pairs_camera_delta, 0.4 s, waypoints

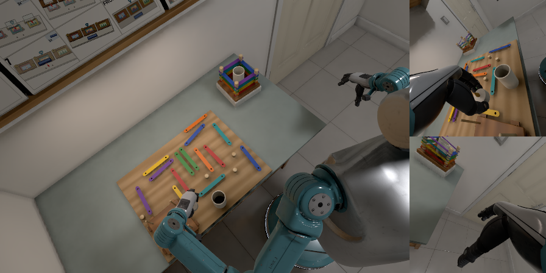R 617 -185 1017, 12 44 89, -31 -84 45, 96, tips 15 -12 123, 21 106 124, 4 106 125. L -43 262 904, 13 40 91, -22 91 -36, 31, tips 15 -23 124, 21 -68 125, 4 -69 125. Base. Camera 1070, -12 -43 -89

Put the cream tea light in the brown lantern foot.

R: rotation rx=+0.1 ry=+0.0 rz=+0.0 | L: position x=-78 y=+59 z=+19 rotation rx=-1.1 ry=-2.7 rz=-5.0 grip=-15 thumb thumb_x=+0 thumb_y=-8 thumb_z=-2 index index_x=+0 index_y=+6 index_z=-2 middle middle_x=-1 middle_y=+2 middle_z=+0
